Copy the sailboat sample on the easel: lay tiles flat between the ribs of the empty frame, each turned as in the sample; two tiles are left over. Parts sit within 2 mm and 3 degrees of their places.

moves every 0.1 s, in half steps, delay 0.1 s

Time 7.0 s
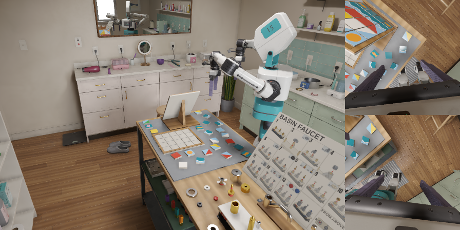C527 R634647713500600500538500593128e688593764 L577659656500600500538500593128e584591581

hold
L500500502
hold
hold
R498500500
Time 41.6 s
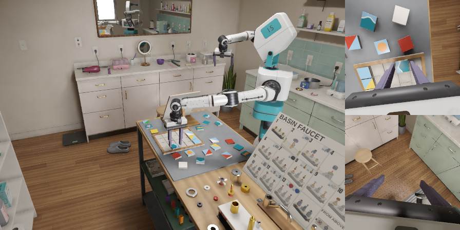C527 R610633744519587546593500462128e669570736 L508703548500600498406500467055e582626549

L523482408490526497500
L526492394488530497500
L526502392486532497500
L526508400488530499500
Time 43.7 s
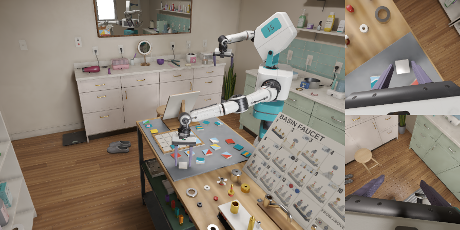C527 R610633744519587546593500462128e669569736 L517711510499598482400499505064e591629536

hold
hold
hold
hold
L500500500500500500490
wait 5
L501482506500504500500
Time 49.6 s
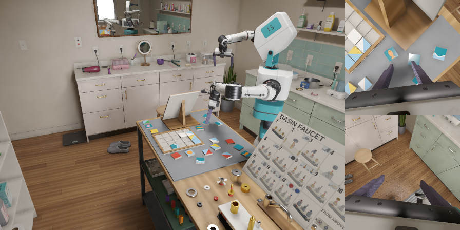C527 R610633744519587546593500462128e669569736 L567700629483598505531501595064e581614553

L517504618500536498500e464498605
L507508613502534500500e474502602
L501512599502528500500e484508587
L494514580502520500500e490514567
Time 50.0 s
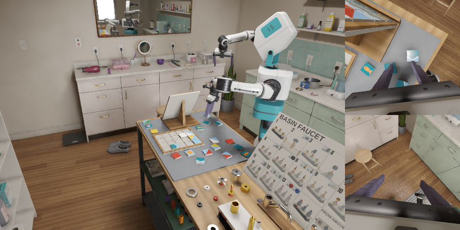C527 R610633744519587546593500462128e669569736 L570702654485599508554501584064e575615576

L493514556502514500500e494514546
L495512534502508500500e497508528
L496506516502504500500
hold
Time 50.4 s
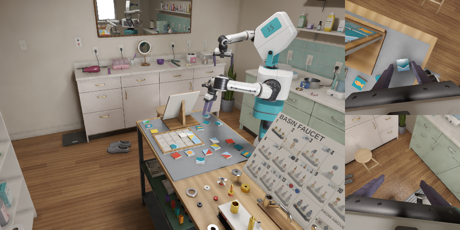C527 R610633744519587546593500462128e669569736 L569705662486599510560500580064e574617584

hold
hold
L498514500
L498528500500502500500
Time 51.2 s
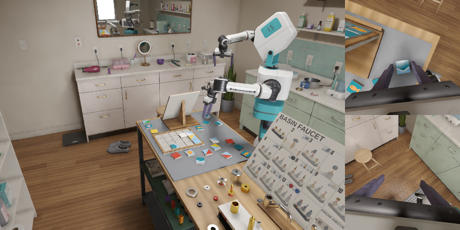C527 R610633744519587546593500462128e669569736 L569711662487599511561500579064e574620584

hold
L500500500500500500475
hold
hold
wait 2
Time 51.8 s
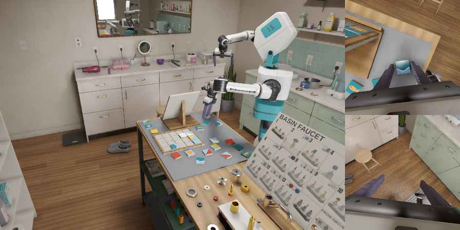C527 R610633744519587546593500462128e669569737 L569711662487599511561500579047e574620584

hold
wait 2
L501480494500500500490
L502462482
L504460460500498500500
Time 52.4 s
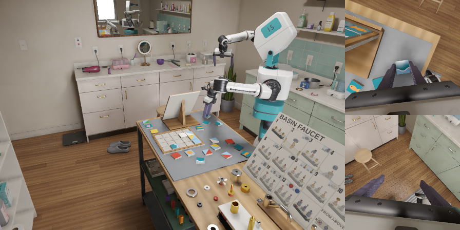C527 R610633744519587546593500462128e669569737 L569708661486598511561500579047e574618581

L504466434e510476433
L499476407500496500500e517482405
L491484389500492500500e527494390
L475492379498488500500e537500383
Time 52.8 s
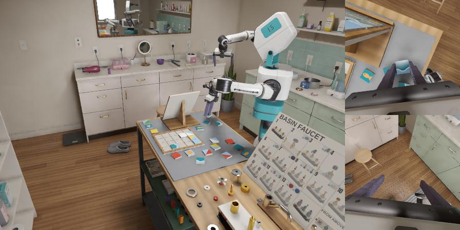C527 R610633744519587546593500462128e669569737 L569701645485598511559500581046e578615561

L459500378498484500500e545512392
L439502384498480498500e547516404
L422500392498474500500e541518430
L411500403498470500500e531512453
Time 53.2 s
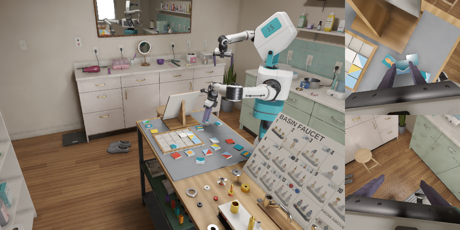C527 R610633744519587546593500462128e669569737 L558701618485598509547499588046e589618540

L400500414498468500500e516504477
L391500423498464502500
L386500429498460502500
L386500435498456502500
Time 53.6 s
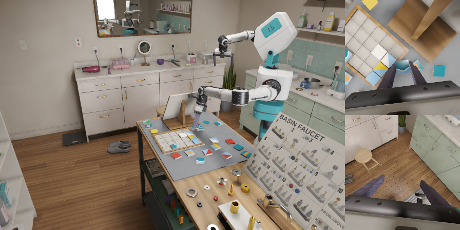C527 R610633744519587546593500462128e669569737 L535701599484599504523499597046e590619538

L385500439500454502500
L387504443500454502500
L393508446498452502500e464506563
L408514453498456502500e468510565
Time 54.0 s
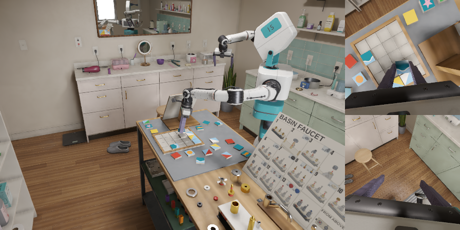C527 R610633744519587546593500462128e669569737 L511701585484599499488499599046e583621549

L425518461500464504500
L448520473500474504500
L469516485498482502500
L484510494
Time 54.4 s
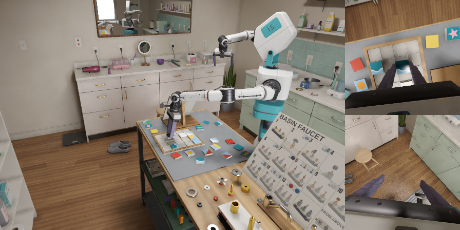C527 R610633744519587546593500462128e669569737 L497705577485599494464500593046e577626560

L496504500500498502500
hold
hold
L500506502
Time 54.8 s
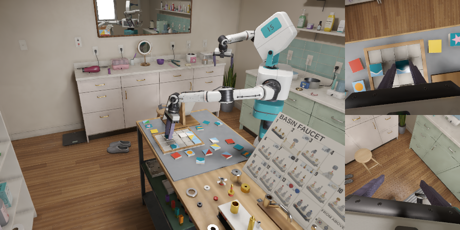C527 R610633744519587546593500462128e669569737 L496706577484598493461500592046e577626560

L500512502
L500512502
L500510500
L500508500
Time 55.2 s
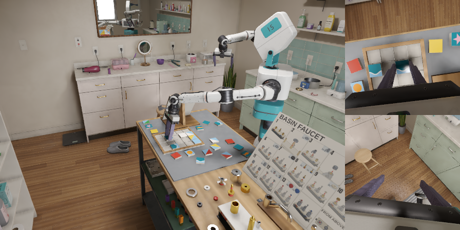C527 R610633744519587546593500462128e669569737 L496708577484598493461500592046e577627560

hold
hold
L502498502
L502494502
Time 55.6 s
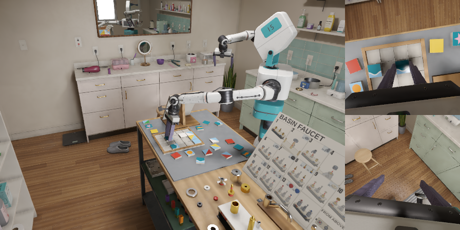C527 R610633744519587546593500462128e669569737 L496709577484598493462500592046e577627560

hold
hold
L502504500
L502506500
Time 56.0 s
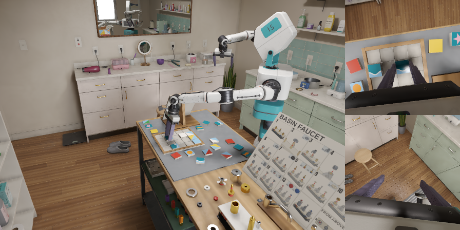C527 R610633744519587546593500462128e669569737 L496708577484598493462500592046e577627560

hold
hold
L502502502500500500510
L502502500500500500509
hold
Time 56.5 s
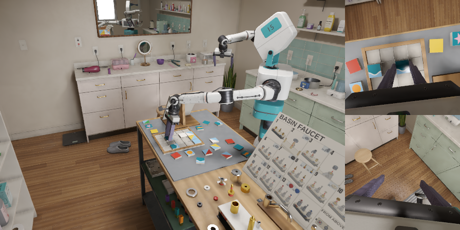C527 R610633744519587546593500462128e669569737 L496709577483598493462500592046e577627560

hold
hold
L500500500
L502498500
L506484505500502500500
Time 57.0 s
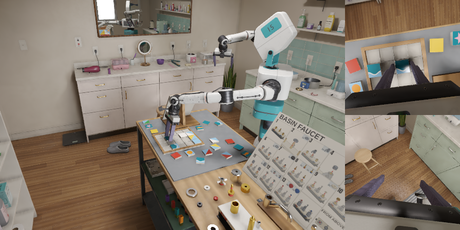C527 R610633744519587546593500462128e669569737 L496709577484598493462500592055e577627559

L513470509500506500509
L532466521500514500500
L555470533500524500500e525468448
L578478546500534500500e530470443
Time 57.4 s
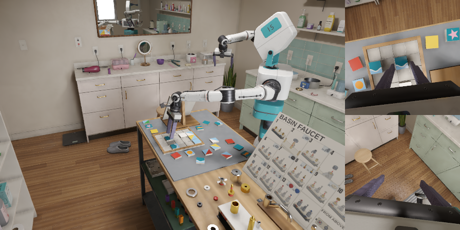C527 R610633744519587546593500462128e669569737 L501703581483598495469500595055e581622552

L595488557500540498500e531478447
L604494564500546498500
L610498569500548498500
L612500569500550498500
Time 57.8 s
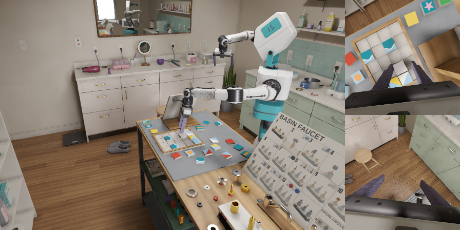C527 R610633744519587546593500462128e669569736 L523700594481598500501500600064e588619541

L614502569500550496500
L614502569500550496500e507494493
L612502569500550498500e500490504
L614502569500550498500
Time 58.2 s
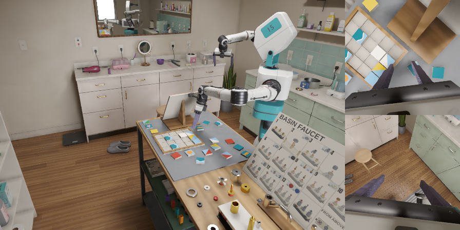C527 R610633744519587546593500462128e669569736 L547700609483598506538501592064e590618538

L614502569500550498500
L610504569500548498500
L602508564500544498500e476488542
L589512555500538498500
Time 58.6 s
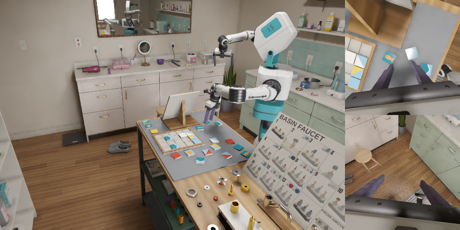C527 R610633744519587546593500462128e669569736 L572701624486598512569501572064e586616545

L574514545500532498500
L553514531500524498500
L532514519500514498500
L513508509502506498500
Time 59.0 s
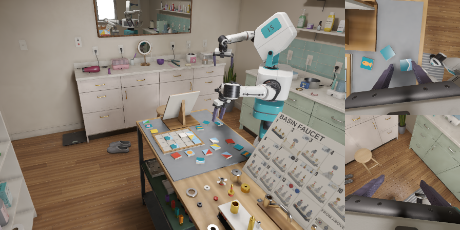C527 R610633744519587546593500462128e669569736 L586704633489599514583501556064e581616553

L504502502
hold
hold
L500516500
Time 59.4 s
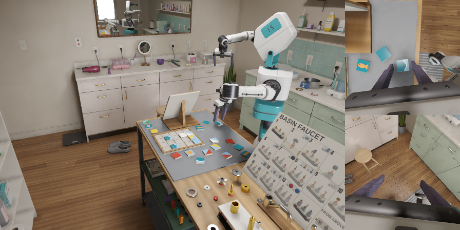C527 R610633744519587546593500462128e669569736 L587705633490598515584500554064e581617552

L500530500500502500500
L500528500
L500520500
L500512500
